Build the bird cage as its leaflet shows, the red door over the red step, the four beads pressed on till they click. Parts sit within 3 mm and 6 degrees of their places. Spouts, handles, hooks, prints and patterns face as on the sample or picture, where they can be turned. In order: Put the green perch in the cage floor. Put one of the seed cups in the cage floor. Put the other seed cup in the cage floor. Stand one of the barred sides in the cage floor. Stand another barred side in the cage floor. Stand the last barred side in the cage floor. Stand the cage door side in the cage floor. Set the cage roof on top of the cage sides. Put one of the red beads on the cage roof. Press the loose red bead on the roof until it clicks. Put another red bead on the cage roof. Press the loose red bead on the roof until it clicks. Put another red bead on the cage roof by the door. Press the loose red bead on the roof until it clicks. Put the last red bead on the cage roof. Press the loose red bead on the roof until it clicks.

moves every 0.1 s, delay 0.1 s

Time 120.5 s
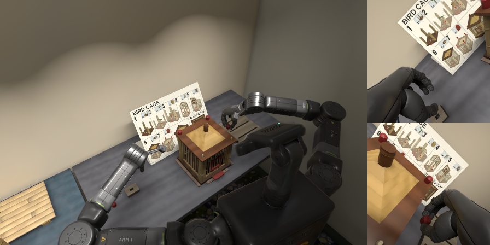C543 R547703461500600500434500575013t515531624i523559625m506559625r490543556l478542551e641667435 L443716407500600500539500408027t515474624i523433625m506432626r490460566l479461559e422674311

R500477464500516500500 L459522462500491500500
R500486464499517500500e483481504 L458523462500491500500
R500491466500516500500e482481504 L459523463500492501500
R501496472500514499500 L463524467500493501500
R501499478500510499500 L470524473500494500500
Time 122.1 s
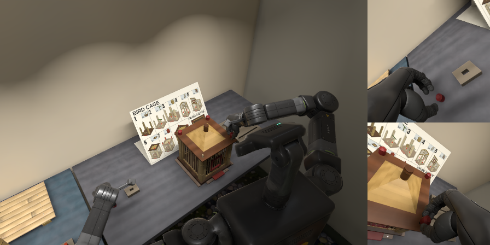C543 R546695438500600500466500594013t515531624i523559625m506559625r490543556l478542551e630657438 L414738381500600500557500418027t515474624i523433625m506432626r490460566l479461559e428674283

hold
hold
R501503501
R501507501501500500500
R502510501
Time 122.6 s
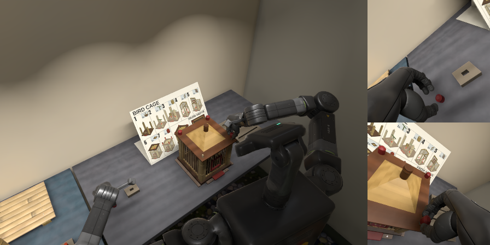C543 R547696438500600500466500594013t515532624i524559626m507560626r490543556l478542551e631657438 L414737382500600500557500418027t515474624i523433625m506432626r490460566l479461559e428675284

R502509501
hold
R501502500
hold
hold
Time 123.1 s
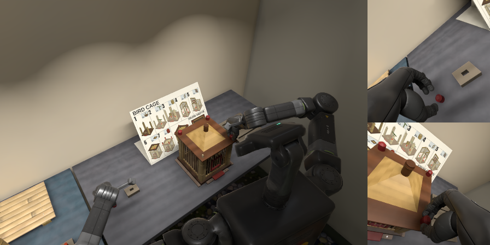C543 R547699439500600501466499594013t515532624i524559626m507560626r490543556l478542551e631659438 L414737382500600500557500418027t515474624i523433625m506432626r490460566l479461559e428675284

hold
Rt501505499i500497499m500497499
R501500500t501500500i500499500m500499500
Rt500499500i500501500m500501500
R501498500t500499500i499502500m500502500
R502493501t500498500i499503500m500503500
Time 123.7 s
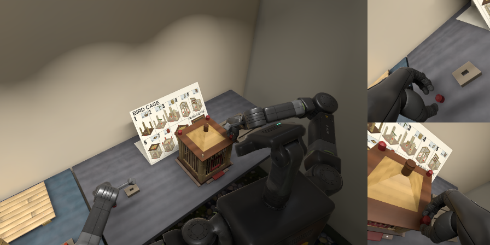C543 R547700439500600501466499594016t516530625i524560626m507561626r490543556l478542551e631659438 L414737382500600500557500418027t515474624i523433625m506432626r490460566l479461559e428675284

R502488501500501501500t500497500i500503500m500503500
R502488501t500496500i500504500m500504500
R501490500t499505500i501494499m500495499r500497510l501497509
R501494500t499507500m500493499
R501496500
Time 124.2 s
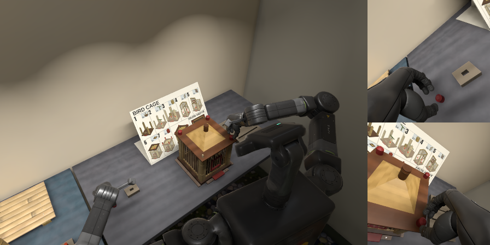C543 R547695439499600501467499594018t515529625i524561626m507562626r490541560l479539555e631657437 L414737382500600500557500418027t515474624i523433625m506432626r490460566l479461559e428675284

Rt500506500i500494500m499495500
R501500500499500500500t500505500m500495500
Rt500505500i499495500m500495500
R501502500t500506500i499496500m500495500
R501504500t500506500
